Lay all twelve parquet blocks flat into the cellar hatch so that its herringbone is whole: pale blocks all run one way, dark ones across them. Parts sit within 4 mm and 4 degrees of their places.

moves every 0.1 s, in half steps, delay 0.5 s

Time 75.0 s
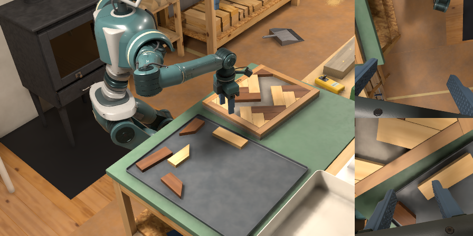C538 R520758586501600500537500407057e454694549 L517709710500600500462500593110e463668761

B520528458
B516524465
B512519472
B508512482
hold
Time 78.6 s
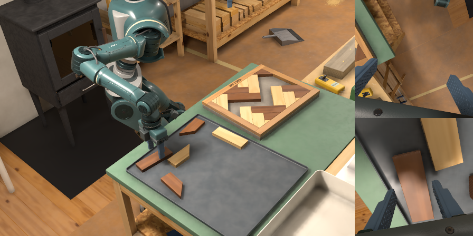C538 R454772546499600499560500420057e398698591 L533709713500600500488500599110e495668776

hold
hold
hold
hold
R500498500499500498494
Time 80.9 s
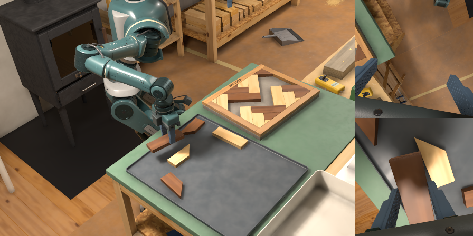C538 R469762556498600499552501415044e402694589 L533709713500600500488500599110e495668776

R614500572503522500500e613540462
R615500574501524502500e621554468
R616500576501524502500e627566479
R615500574503524500500
R614502572503524500500
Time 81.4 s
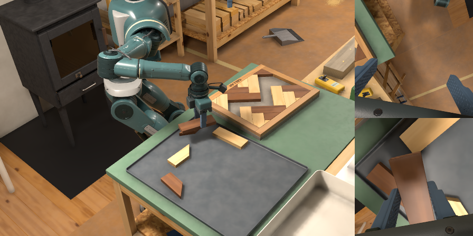C538 R499762575497600502533503406044e424695577 L533709713500600500488500599110e495668776

R614508572500522500500
R611516572500522500500
R599520564502520499500
R579522552502516499500
R551518534502510499500
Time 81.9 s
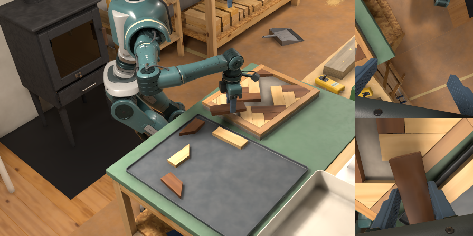C538 R529762594496600505512505401044e456710570 L533709713500600500488500599110e495668777

R527514517
R509506505
hold
hold
hold
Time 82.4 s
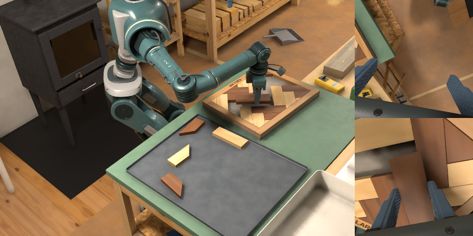C538 R554767610497600506495506400044e486726579 L533709713500600500488500599110e495668777

R500500500
hold
R502504499
R502506499500502500500
R500508500
R500506500
R500506500
R502504499
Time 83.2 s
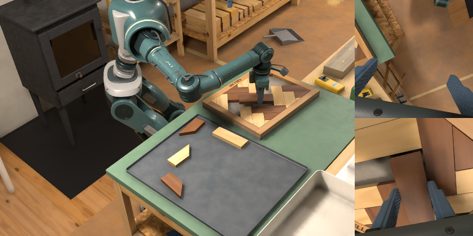C538 R556768611497600507494506400044e489728581 L533709713500600500488500599110e495668777

R502502496
R503500495
hold
R502502499497500500500
R500506500493500498500
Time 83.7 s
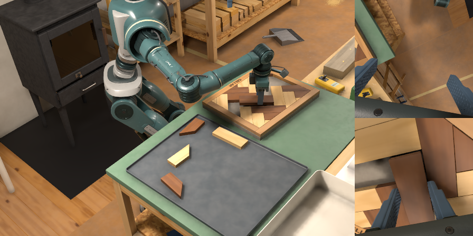C538 R556770611497600507493506400044e489728581 L533709713500600500488500599110e495668777

R500510500493500498500
R500514500493500498500
R500516500492500499500
R500516500
R502510499497500500500
